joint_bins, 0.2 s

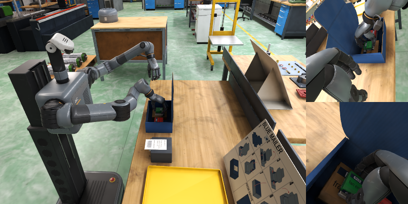R joints 88 3 -86 78 49 -81 100, 531 238 59, 0 0 -100, 100 0 0, 41, tips 17 17 123, 26 74 125, 6 75 125, -14 68 121. L joints 9 75 20 98 105 -99 -37, 467 463 194, -12 0 -99, -59 80 8, 34, tips 17 -22 124, 26 -72 125, 6 -72 125, -15 -73 121. Torso joints 571. Base. Camera 591 -911 843, -7 84 -53, 100 7 -4

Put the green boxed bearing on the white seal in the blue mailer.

130 129 130 129 129 126 127 107 127 118 130 128 134 129 128 132 129 128 128 128 128 128 128 128 128 128 128 92 128 128 128 128 128 128 128 128 128 128 128 128 128 128 128 128
